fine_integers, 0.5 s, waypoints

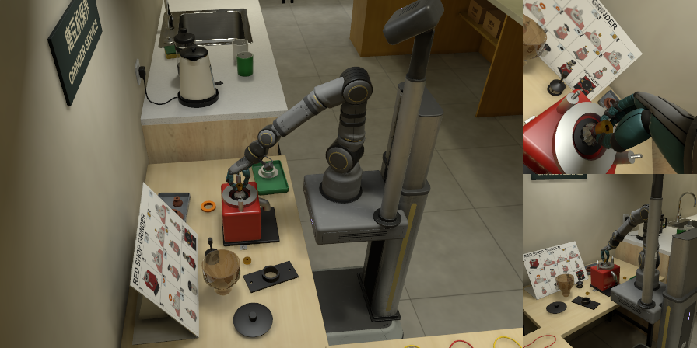R 414 4 200, -1 -1 -100, 100 0 -1, 16, tips 11 24 105, 21 52 106, 5 54 105. Base. Camera 433 1270 1252, -6 -78 -62, -100 8 -1
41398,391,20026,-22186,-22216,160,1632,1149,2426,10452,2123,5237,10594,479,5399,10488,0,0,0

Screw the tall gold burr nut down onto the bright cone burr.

41553,297,20139,-29865,-9779,-13,141,1584,4676,9654,1788,3928,10146,465,4618,10181,9,-15,-3
